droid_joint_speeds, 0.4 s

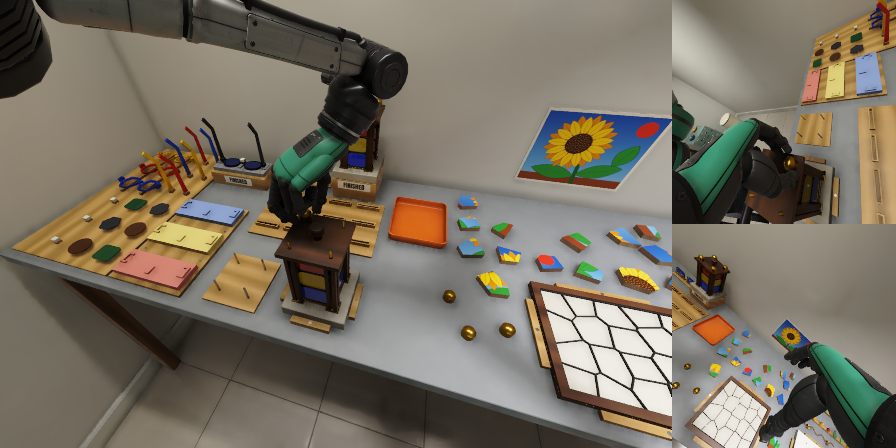R joints 126 80 -64 109 -87 105 -151, 408 -364 418, 1 0 -100, 100 -1 1, 96, tips 15 -12 123, 21 106 124, 4 106 125, -13 107 122, -28 104 102. L joints 134 12 -127 82 125 -107 173, 482 121 184, 0 0 -100, 51 -86 0, 25, tips 15 -27 124, 23 -67 125, 7 -67 125, -10 -40 66, -21 -39 59. Torso joints 207. Base. Head 9 33. Camera 162 13 461, 72 13 -68, 15 -99 -3

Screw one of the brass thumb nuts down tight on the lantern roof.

[0.00, 0.00, 0.00, 0.00, 0.00, 0.00, 0.00, 0.00, 0.000, 0.000, 0.000, 0.000, 0.000, 0.000, 0.000, 0.000, 0.000, 0.000, 0.000, 0.000, 0.000, 0.000, 0.000, 0.00, 0.00, 0.00, 0.00, 0.00, 0.00, 0.00, 0.73, 0.000, 0.000, 0.000, 0.000, 0.000, 0.000, 0.000, 0.000, 0.000, 0.000, 0.000, 0.000, 0.000, 0.000, 0.000, 0.000, 0.000, 0.000, 0.000, 0.00, 0.00]
